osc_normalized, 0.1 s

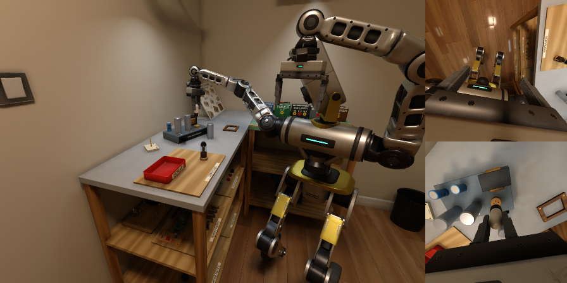R 86 -689 174, 0 -1 -100, -100 -1 0, 26. L 276 -43 300, 0 0 -100, 0 -100 0, 110. Base. Camera 879 150 408, -69 -62 -37, -66 75 -1

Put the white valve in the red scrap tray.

[0.004, 0.001, 0.040, 0.000, 0.000, 0.000, 1.00, 0.000, 0.000, 0.000, 0.000, 0.000, 0.000, -1.00, 0.000, 0.000, 0.000]
